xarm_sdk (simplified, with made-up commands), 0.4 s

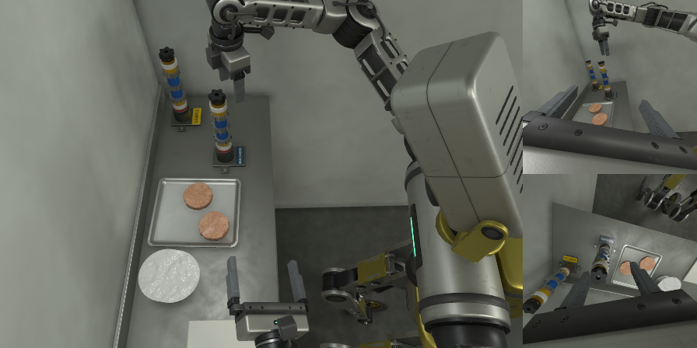R 488 -337 304, 1 0 -100, -57 82 -1, 70. L 370 68 265, 25 -97 -7, -89 -20 -42, 110. Base. Camera 344 304 930, 6 -54 -84, -99 -11 0
right.set_servo_cartesian([488.3, -336.9, 304.3, -179.7, 0.3, -145.0])
right.set_gripper_position(539)
left.set_servo_cartesian([369.8, 67.9, 264.6, -99.6, -65.1, -156.9])
left.set_gripper_position(850)
base.move(0.0, 0.0, 0.0)

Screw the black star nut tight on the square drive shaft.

right.set_servo_cartesian([437.3, -323.4, 304.0, -180.0, 0.2, -145.0])
left.set_servo_cartesian([370.0, 68.0, 264.6, -99.6, -65.1, -156.9])
base.move(-0.1, 0.0, 0.0)
